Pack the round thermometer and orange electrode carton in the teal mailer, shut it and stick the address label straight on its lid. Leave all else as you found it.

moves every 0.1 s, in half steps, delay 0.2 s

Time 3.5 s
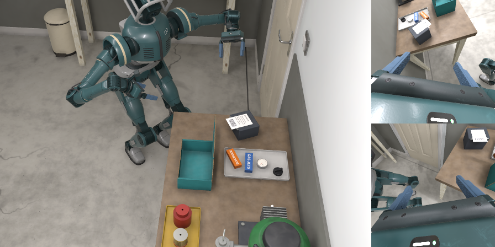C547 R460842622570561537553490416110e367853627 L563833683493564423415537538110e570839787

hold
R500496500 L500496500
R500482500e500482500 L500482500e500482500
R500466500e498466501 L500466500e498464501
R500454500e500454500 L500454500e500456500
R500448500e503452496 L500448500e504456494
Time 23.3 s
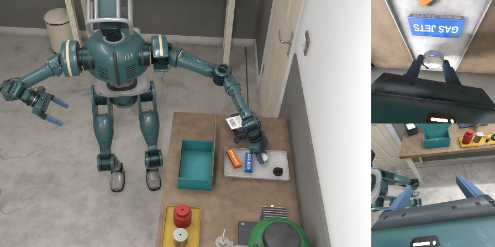C547 R372819560579561494501490401110e295831613 L593868545537592488531500595050e547809623

L458398491e498462501
L452402492e496464497
L447404490e493466494
L440410491e490466489
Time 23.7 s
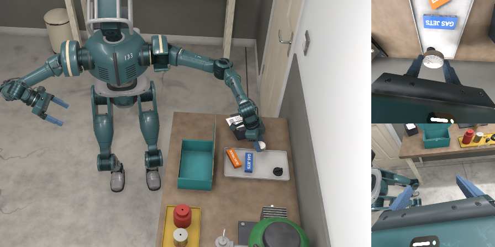C547 R372819560579561494501490401110e295831613 L584846544537592488532500595050e547801623

L433412489500502500500
L427418490
L422422490
L415432489
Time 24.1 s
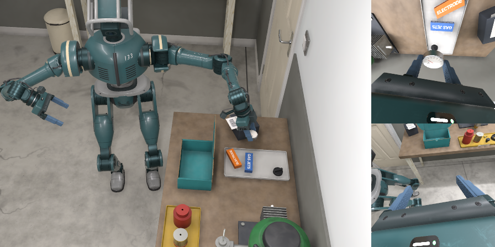C547 R372819560579561494501490401110e295831613 L571826542537592487532500595050e545794620

L412440491
L405452492
L398462490e476472476
L395480488e473466475
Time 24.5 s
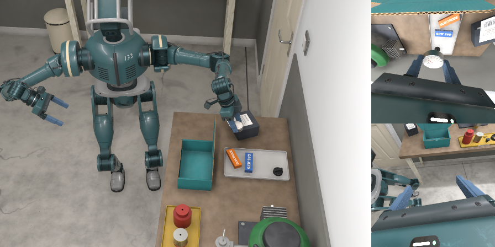C547 R372819560579561494501490401110e295831613 L553812540537592487532500595050e540789615

L395498488e472464478
L403526486e477482480
L415552485499502503500e482502475
L437578483
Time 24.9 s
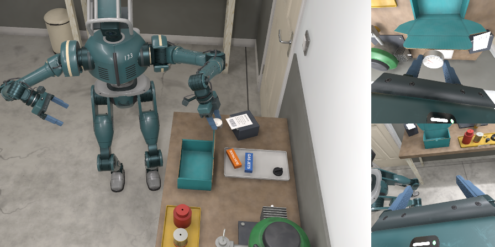C547 R372819560579561494501490401110e295831613 L530809537537592487532500595050e534783609

L456596481
L472604482500500500500
L480608485
L487606486e499538487
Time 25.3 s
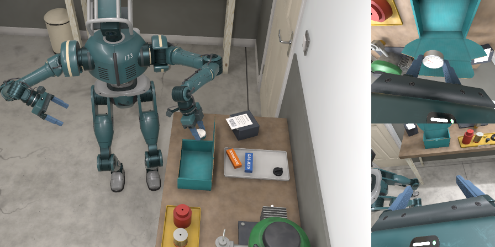C547 R372819560579561494501490401110e295831613 L517829533537592487533500594050e533790605

L491608486e496536486
L493604486
L494598487
L498580490
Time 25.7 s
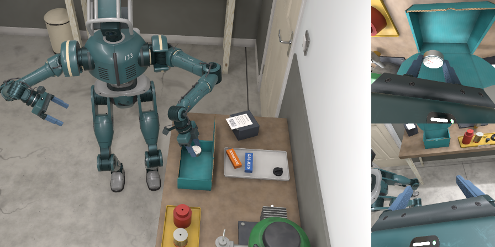C547 R372819560579561494501490401110e295831613 L515850531537592487533500594050e532798602

L501554493
L501526497
L500508500
hold
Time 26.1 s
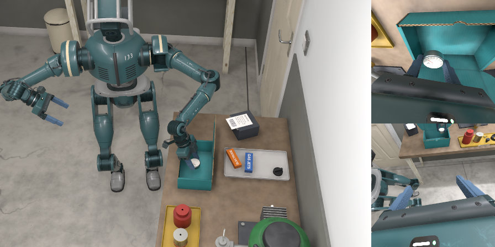C547 R372819560579561494501490401110e295831613 L514865529537592487533500594050e531804600

hold
L503514501
L504530500
L507552501500502500500
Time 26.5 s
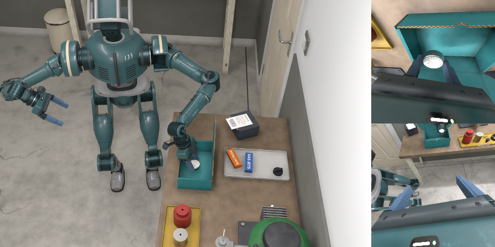C547 R372819560579561494501490401110e295831613 L514866529537592487533500594050e531805600

L507566501
L508566503
L505556502
L503540501
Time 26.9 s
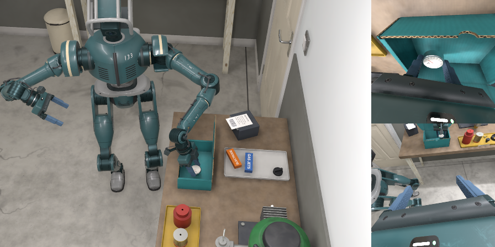C547 R372819560579561494501490401110e295831613 L516881529537592487534500594050e531811600

L500526500500500500515
L500512500
hold
hold
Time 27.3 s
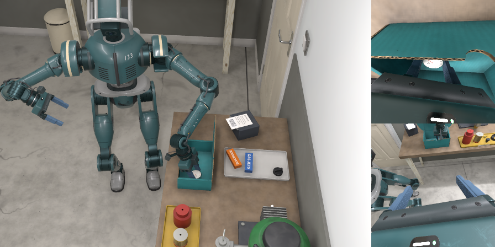C547 R372819560579561494501490401110e295831613 L516885529537592487534500594063e530814600

hold
hold
L500478500
L500452500
L498422501e510462506
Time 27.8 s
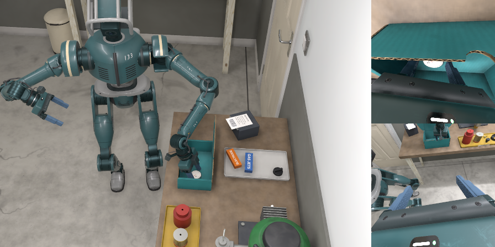C547 R372819560579561494501490401110e295831613 L516882529537592487534500594065e530813600

L499402503e511454508
L501392506e509450509
L500392509
L499390512
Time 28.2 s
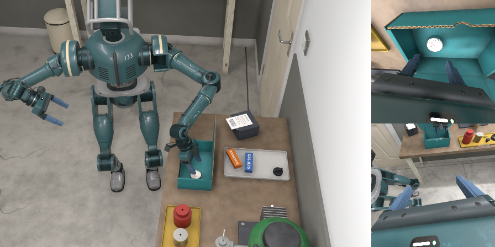C547 R372819560579561494501489401110e295831613 L516864530537592487534500594065e533804602

L502390514
L506388517
L509392518e502452514
L516394519500502500500
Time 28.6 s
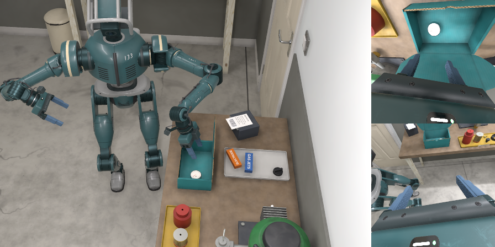C547 R372819560579561494501490401110e295831613 L517840533536592487534500594065e534795605

L526396523500508500497
L544406523504518503500
L561418522504526503495
L581444522504530503500
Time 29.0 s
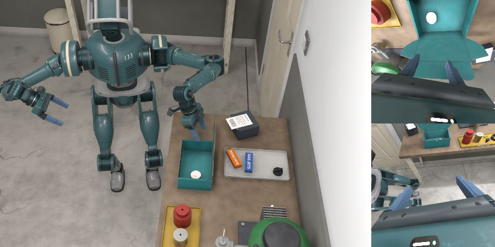C547 R372819560579561494501490401110e295831613 L524815538534593484543500590059e536787610

L595472519504532503500
L603500516504532503500e532512549
L604522515503534501496e532518554
L595544515501534502500
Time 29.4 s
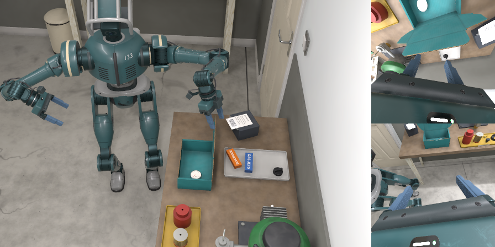C547 R372819560579561494501490401110e295831613 L545811542527594479563499578056e543787620

L588560514500532500500
L577576514500532500500
L562586515500532500500
L543596517499532498500
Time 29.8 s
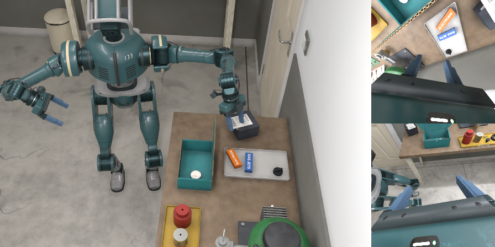C547 R372819560579561494501490401110e295831613 L563825545520594473580500560055e549795630

L525602519497532499500
L509606520497532499500
L499608521497528499500
L486608522499518498500
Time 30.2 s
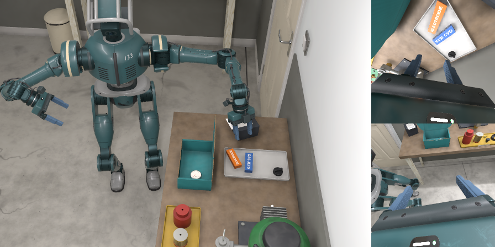C547 R372819560579561494501490401110e295831613 L567844549515594468591500542055e552803640

L480606523500508500500
L476600520
L477590517e503508507
L486564507e500504500
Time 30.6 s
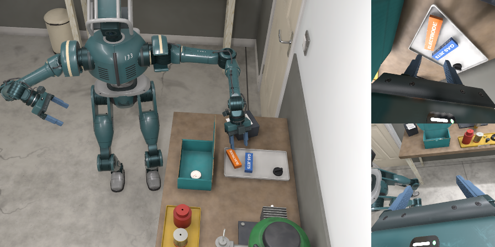C547 R372819560579561494501490401110e295831613 L564867554512594467594500534055e553807646

L493540499e499502494
L498520496
hold
hold
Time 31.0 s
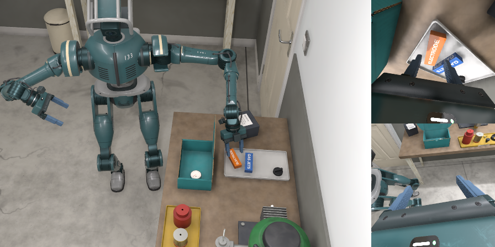C547 R372819560579561494501490401110e295831613 L562878554512594467594500534055e553808645

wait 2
L499510494500502500500
L501522488500504500500
L502532486
L502534486500502500500
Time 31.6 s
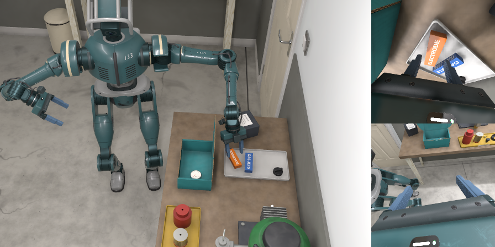C547 R372819560579561494501490401110e295831613 L561879553512593467594500533055e553809643

L501528488
L502520495
L501510497
hold
